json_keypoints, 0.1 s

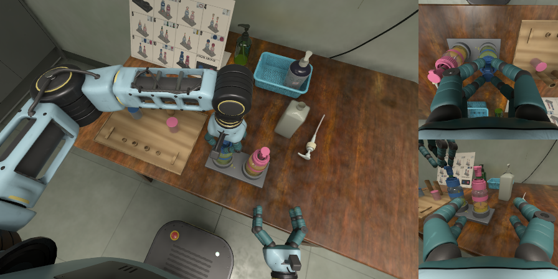R 324 -193 131, 94 33 -7, 33 -94 0, 82, tips 19 -49 131, 19 49 131, -19 49 131, -19 -49 131. L 435 -2 204, 2 0 -100, 1 100 0, 8, tips 19 12 131, 19 -12 131, -19 -12 131, -19 12 131. Base. Camera 211 -41 711, 39 14 -91, 36 -93 1
{"right": {"points": [210.7, -232.5, 139.0, 306.7, -144.5, 131.0, 340.6, -241.0, 130.8], "thumb": [18.6, -49.0, 130.9], "index": [18.6, 49.5, 130.6], "middle": [-18.6, 49.0, 131.2], "ring": [-18.6, -49.4, 130.7]}, "left": {"points": [432.9, -2.0, 324.2, 434.9, 12.1, 204.2, 434.6, -16.3, 204.2], "thumb": [18.7, 12.2, 131.0], "index": [18.6, -12.4, 130.8], "middle": [-18.6, -12.5, 130.6], "ring": [-18.6, 12.2, 130.7]}, "base": [0.0, 0.0, 0.000]}

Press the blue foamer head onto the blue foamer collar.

{"right": {"points": [212.5, -232.4, 138.9, 308.4, -144.3, 130.7, 342.4, -241.0, 130.6], "thumb": [18.6, -49.7, 131.0], "index": [18.6, 50.1, 131.4], "middle": [-18.6, 49.7, 131.1], "ring": [-18.6, -49.5, 130.6]}, "left": {"points": [436.7, -1.1, 323.8, 437.1, 13.1, 203.8, 436.8, -15.7, 203.8], "thumb": [18.7, 12.5, 131.1], "index": [18.6, -12.1, 130.9], "middle": [-18.6, -13.3, 130.7], "ring": [-18.6, 12.3, 130.8]}, "base": [0.0, 0.1, 0.000]}
